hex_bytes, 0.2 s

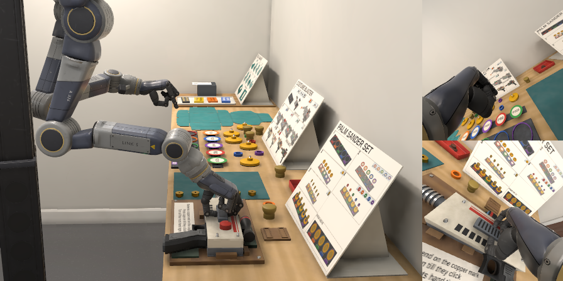R 36 571 1283, 1 100 2, 100 -1 6, 12, tips 18 28 107, 18 64 108, 6 45 63, -10 43 56, -22 42 51. L -122 395 1849, 64 76 3, -76 65 -3, 0, tips 21 -44 80, 17 -48 125, 6 -44 74, -10 -40 66, -22 -39 59. Base. Camera 614, 0 27 96, 100 -1 0

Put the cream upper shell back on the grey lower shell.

802800806800800800E4C7F676583F7E58AB84D800800800800800800800800800800800800800800800FFF800800800800800800800800800800800800800800800800800800
